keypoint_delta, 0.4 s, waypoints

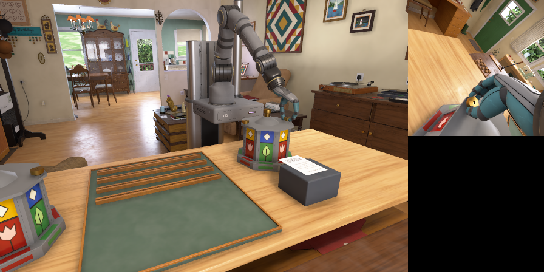R 306 221 864, -1 100 1, 62 1 -78, 16, tips 9 24 104, 20 51 105, 5 54 105. Base. Camera 381, -1 32 95, 100 2 0

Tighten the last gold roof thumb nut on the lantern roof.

R499499500519500493484500508t508520494i498493498m500489496 B500500500
